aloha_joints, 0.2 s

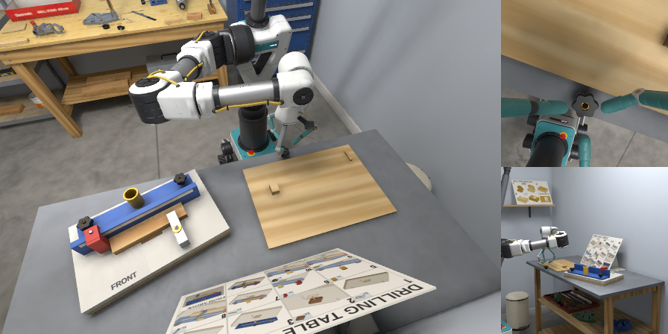R joints 117 38 -89 111 -79 94 -2, 485 -69 32, 0 0 -100, -25 -97 0, 45, tips 0 -29 168, 25 14 167, -26 15 168. Torso joints 163. Base. Camera 963 -365 654, -57 20 -79, 36 93 -2
[2.033, 0.670, -1.553, 1.941, -1.375, 1.647, -0.040, 0.26, 0.000, -0.029, 0.168, 0.025, 0.014, 0.167, -0.026, 0.015, 0.168, 0.163, 0.000, 0.000, 0.000]

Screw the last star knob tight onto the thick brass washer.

[2.005, 0.672, -1.568, 1.951, -1.408, 1.622, -0.036, 0.26, 0.000, -0.028, 0.168, 0.025, 0.014, 0.167, -0.026, 0.015, 0.168, 0.163, 0.000, 0.000, 0.000]
